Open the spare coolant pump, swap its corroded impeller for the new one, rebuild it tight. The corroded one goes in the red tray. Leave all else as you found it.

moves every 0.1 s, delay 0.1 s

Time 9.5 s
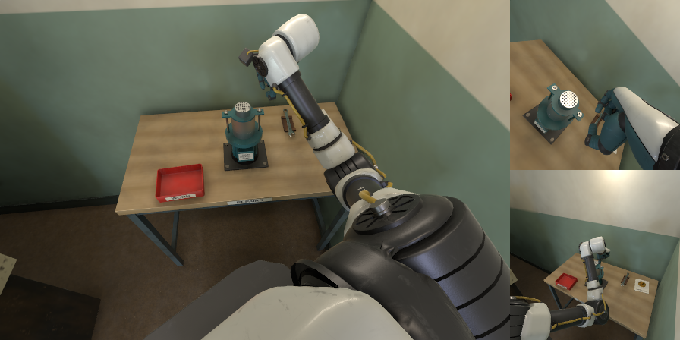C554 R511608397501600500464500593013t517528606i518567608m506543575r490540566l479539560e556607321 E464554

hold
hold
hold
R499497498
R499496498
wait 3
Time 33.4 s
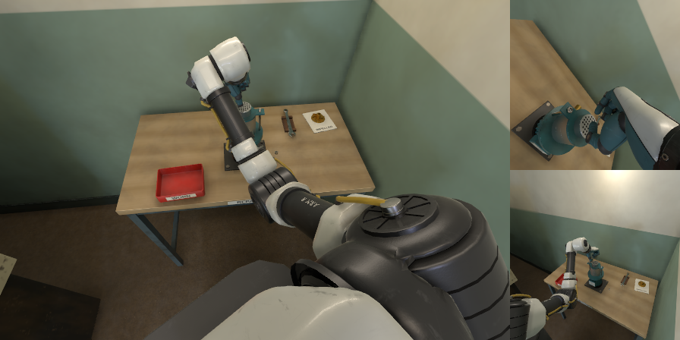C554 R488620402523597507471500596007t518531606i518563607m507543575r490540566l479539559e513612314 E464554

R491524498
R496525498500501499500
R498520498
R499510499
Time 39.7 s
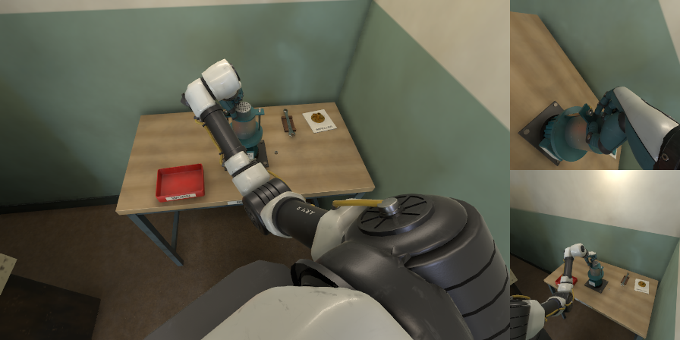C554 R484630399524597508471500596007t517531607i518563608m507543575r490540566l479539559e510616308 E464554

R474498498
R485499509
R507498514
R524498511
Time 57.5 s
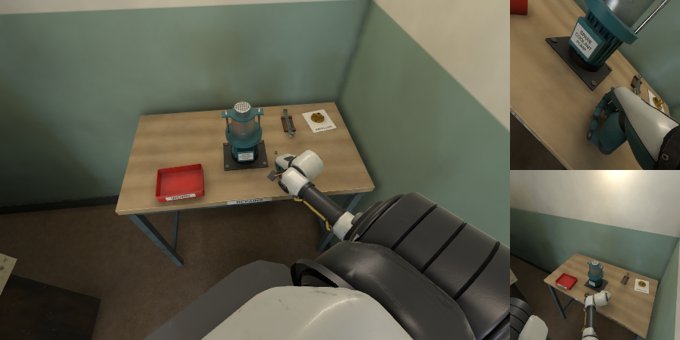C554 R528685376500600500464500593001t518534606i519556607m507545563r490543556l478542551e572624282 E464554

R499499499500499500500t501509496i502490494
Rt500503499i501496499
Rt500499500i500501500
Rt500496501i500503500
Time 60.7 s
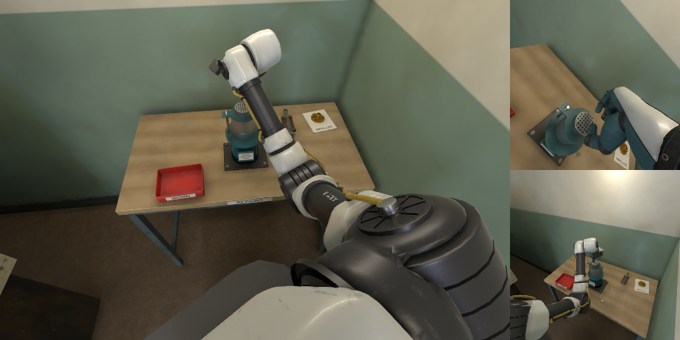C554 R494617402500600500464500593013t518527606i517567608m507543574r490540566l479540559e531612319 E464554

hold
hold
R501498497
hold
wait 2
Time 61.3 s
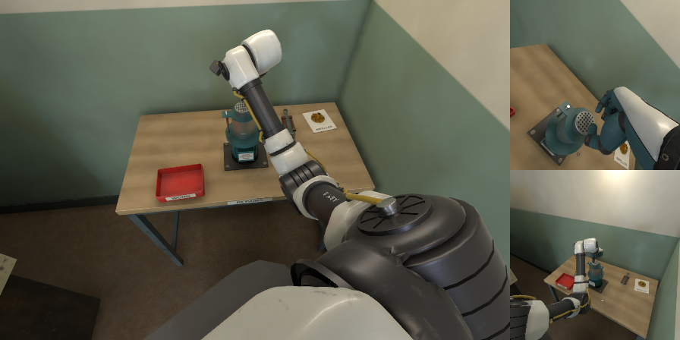C554 R494617402500600500464500593013t518527606i517567608m507543574r490540566l479540559e531612319 E464554

hold
Rt500498504i500504506m499500504
Rt500488514i500516515m499505523
Rt499473518i502529517m498528544
Rt500469512i503529509m498552543
Rt499475503i506520501m499553525
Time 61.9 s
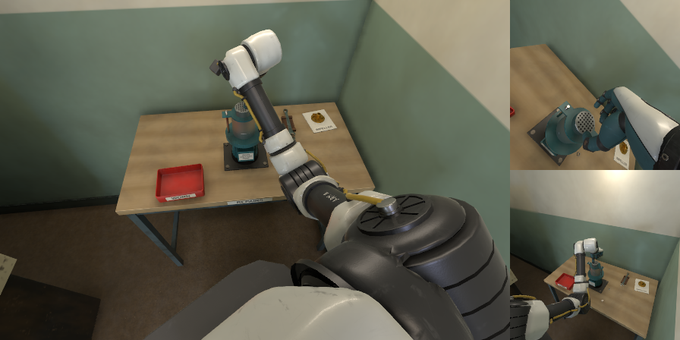C554 R494617402500600500464500593065t517502625i519596626m503569619r490540566l479540559e531612319 E464554

Rt498487499i505510498m503536507
Rt498493498m503517500
Rt499497499
hold
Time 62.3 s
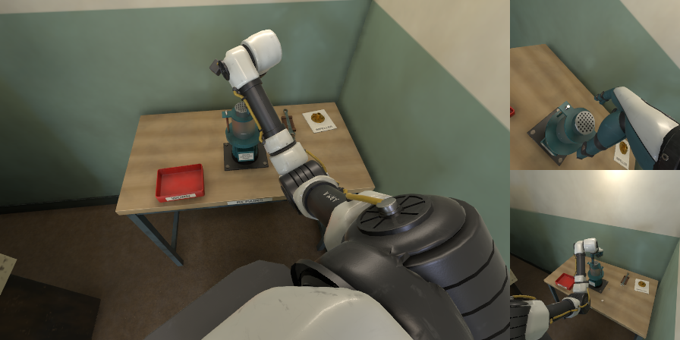C554 R494617402500600500464500593096t515489623i523604625m506606625r490540566l479540559e531612319 E464554

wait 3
R499503498t500513501i500492500m500491500
R499507498t500517501i500489500m500487500
R500511498i500489500m500487500
R500510499i500496500m500495500
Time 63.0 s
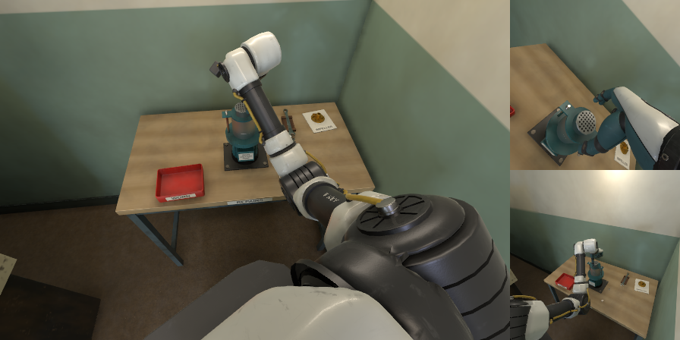C554 R494619402500600500464500593078t516502624i523594625m507596625r490540566l479540559e532613318 E464554

R500510499i500496500m500495500
R499510499m500496500
R499509498
R499507498
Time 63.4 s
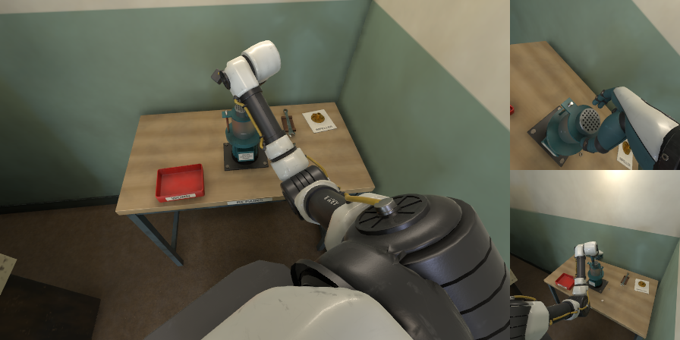C554 R494624402500600500464500593069t515505624i523589625m507590625r490540566l479540559e532615316 E464554

hold
hold
hold
Rt500507500i501495500m500495500
hold
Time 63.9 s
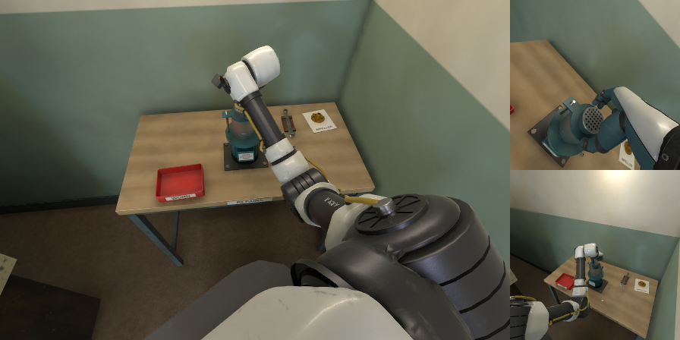C554 R494626402500600500464500593069t515505624i523589625m507589625r490540566l479540559e533615316 E464554

Ri500495500m500495500
Rt499505500i500495500m500495500
Rt499505500i500495500m500495500
Ri500495500m500495500
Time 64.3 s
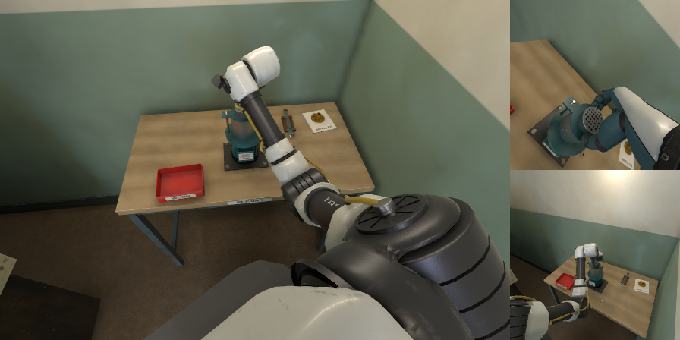C554 R494626402500600500464500593054t515513624i524582625m507582625r490540566l479540559e533615316 E464554

Rt500504500i500495500m500495500
Rt500499500i500495500m500495500
Ri499500500m500495500
Rt500504500i500498500m500499500
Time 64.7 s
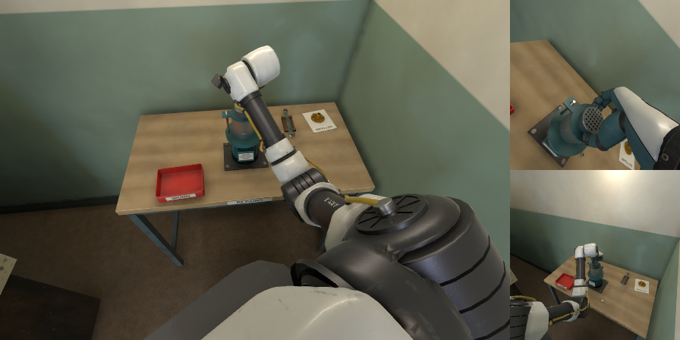C554 R494626402500600500464500593048t515514624i524577625m507576625r490540566l479540559e533615316 E464554

Rt501514499i499495499m500497499r500501498l500500498
Rt502522497i499490499m500493498r500500497
Rt502522496i499490498m499491497r500500497l500500497
R500494499t502523495i499488498m499489497r500500497
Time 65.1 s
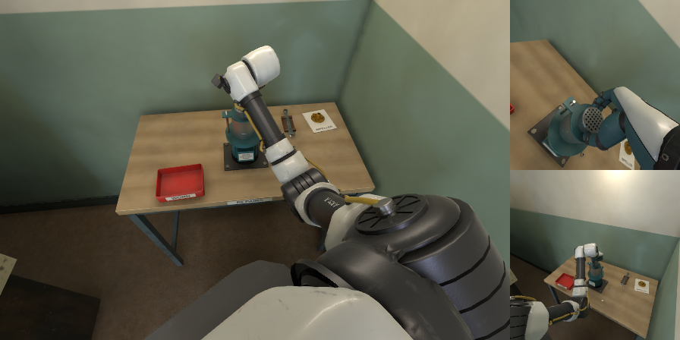C554 R494626402500600500464500593045t515517624i524577625m507576625r490540564l479540557e533615316 E464554

R500489499i499487498r500500497l501501498
R500484499r500500497l501501498
R500481498r500500497l500501498
R500477498
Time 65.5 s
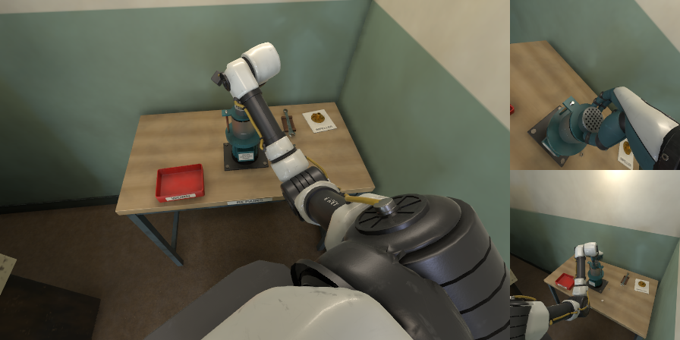C554 R494622402500600500464500593044t515517624i524577625m506575625r490540560l479541555e532614317 E464554

R501475498r500501497l500500498
R506481492
R514489485l500501498
R527499477
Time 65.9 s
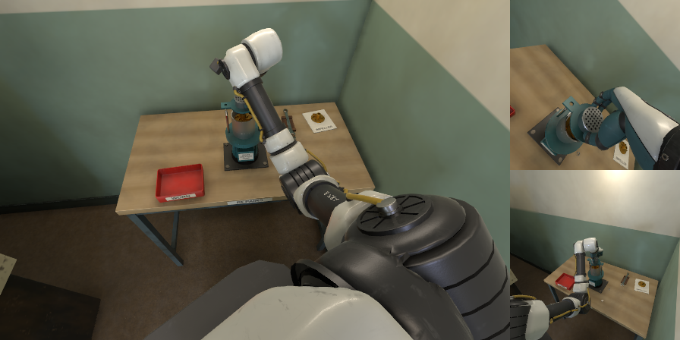C554 R496615400500600500464500593044t515517624i524577625m506575625r490541557l479541552e535613318 E464554

R537503473t501522496r499501499l500501499
R544509474
R547514477
R547523484t502522495m501491498r500502499
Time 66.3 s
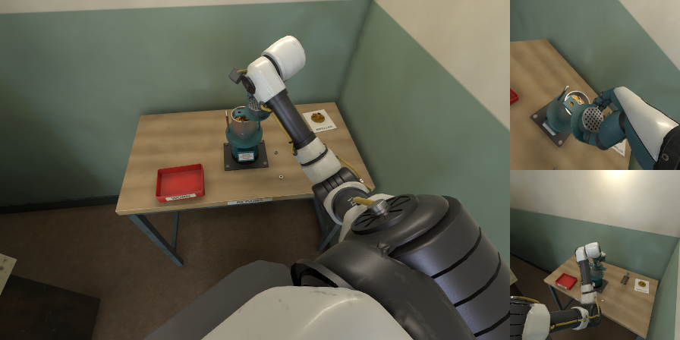C554 R510618391500600501464499593044t514517624i524577625m506575625r490542556l478542551e564612313 E464554

R546530490
R540537497
R535542501
R528548504
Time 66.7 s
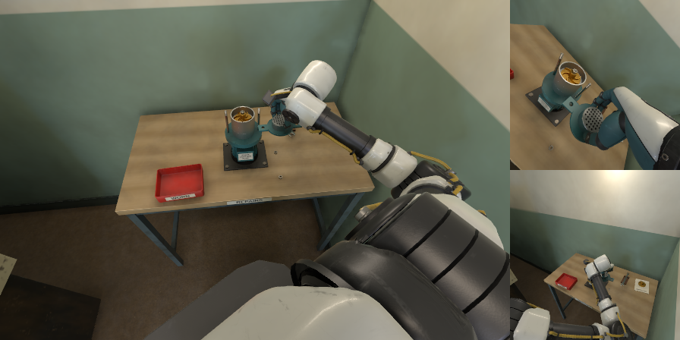C554 R526631389500600500464500593044t514517624i524577626m507575625r490543556l478542551e592594307 E464554

R524551505
R518554505
R513555503
R508555502
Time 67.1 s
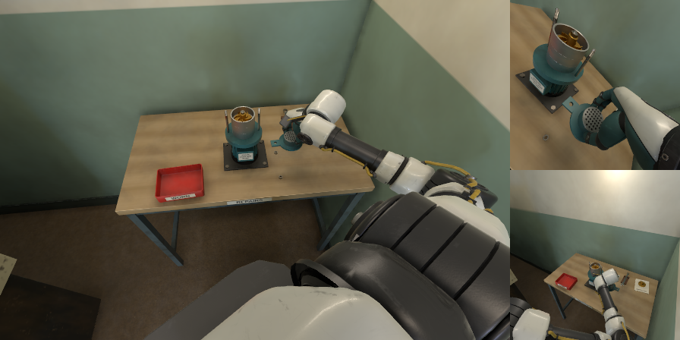C554 R536652391500600500464500593044t514517624i524577626m507575625r490543556l478542551e590603300 E464554

R505552501
R502546500
R500536500
R499524500
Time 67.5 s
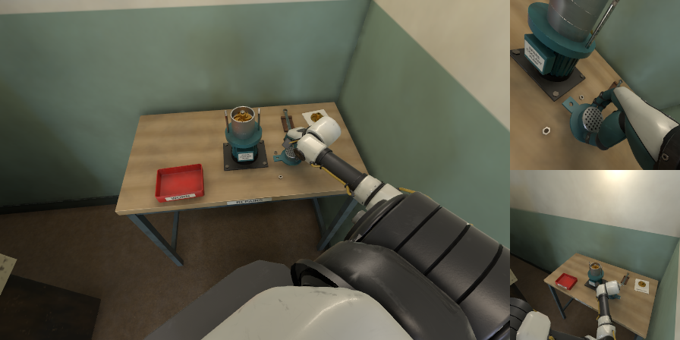C554 R538672391500600500464500593044t514517624i524577626m507575625r490543556l478542551e579615295 E464554

R499515499
R500506499
R500501499
hold
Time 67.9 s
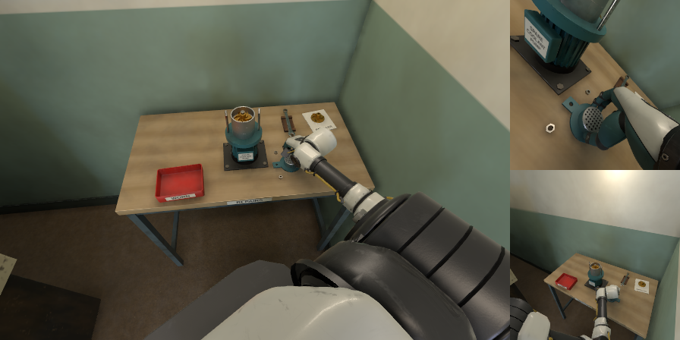C554 R538678391500600500464500593044t514517624i524577626m507575625r490543556l478542551e577617295 E464554

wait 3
R499498500
Rt503522495
hold
R499498500
hold
hold
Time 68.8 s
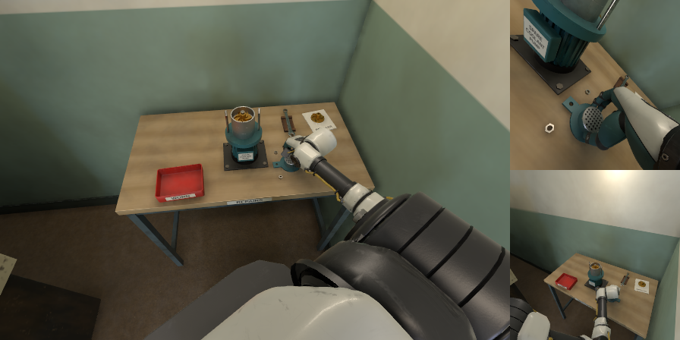C554 R538678392500600500464500593044t515517624i524577626m507575625r490543556l478542551e577617295 E464554

R499498499500499500500t502518497i498489498m500492498
R499499499t501507499i499496499m500497499
Rt500499500i500501500m500501500
Rt500497500i500503500m500503500
Rt500496500i500505500m500505500
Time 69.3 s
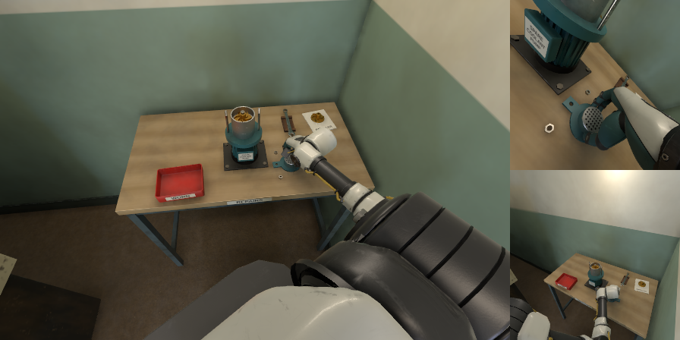C554 R538678392500600500463500593047t515515624i524578625m507577625r490543556l478542551e577617295 E464554

R499497499t500488500i500512500m500513500r500499502l500500502
R499491499t500490500i500509500m500511500r500498506l501498505
R499484500m500507500r500498504l501497505
R500476500t500499500m500501500r500497504l501498505
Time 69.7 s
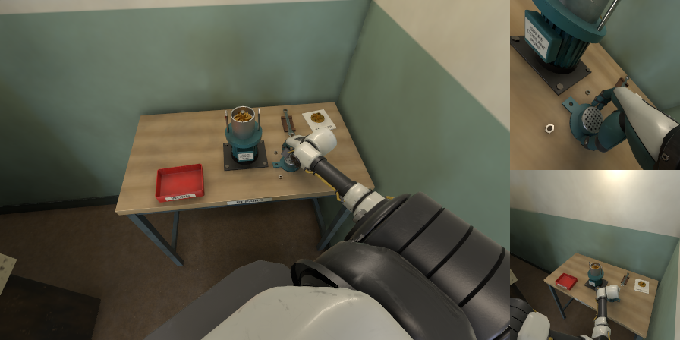C554 R538676392500600500463500593068t515505624i524589626m507588625r490541560l478541554e578616295 E464554

R499472499r500498504l500500503
R500478499l500500502
Rl500500502
Rr500501502
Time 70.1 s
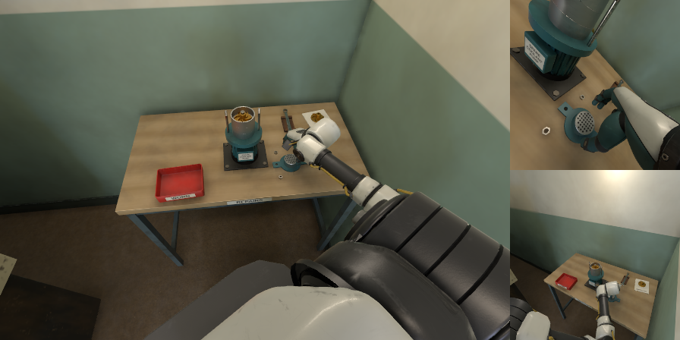C554 R538668392500600500463500593069t515505625i524589625m507589625r490539564l478540558e583612297 E464554

hold
hold
Rt500499500i499501500m500499500
Rt500496500i497505500m499487496
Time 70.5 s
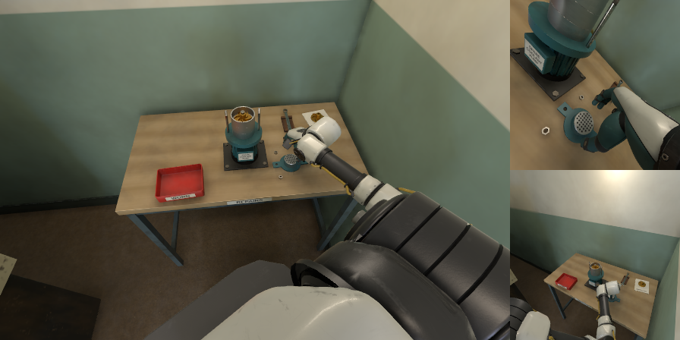C554 R538668392500600500463500593069t515505625i524589625m507588625r490540566l478539560e583612297 E464554

Rt501490500i495511500m498467481
Rt500486499i493514499m499461463
Rt500487498i494511498m501471460
Rm501488473
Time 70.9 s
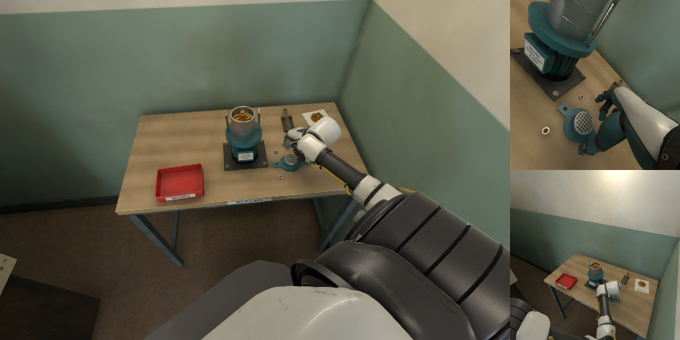C554 R538668392500600500463500593070t515491624i517604624m505547590r490540566l478539560e583612297 E464554

hold
Rm500499494
Rm500500495
R499493499t500515502i500488502
